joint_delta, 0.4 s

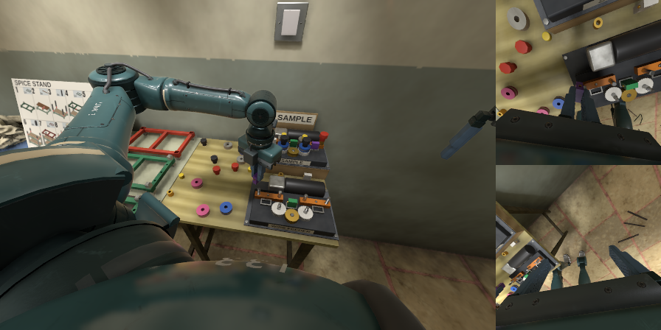R joints 106 31 -88 71 -80 104 -139, 546 -194 263, 0 0 -100, 0 -100 0, 110. L joints 99 57 -101 120 92 -85 58, 388 220 112, 0 1 -100, -10 -100 -1, 12. Torso joints 346. Base. Camera 96 48 478, 59 42 -69, 58 -81 0

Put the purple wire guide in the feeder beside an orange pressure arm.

R499501500501499499500500 L509400525457533486388496 T501
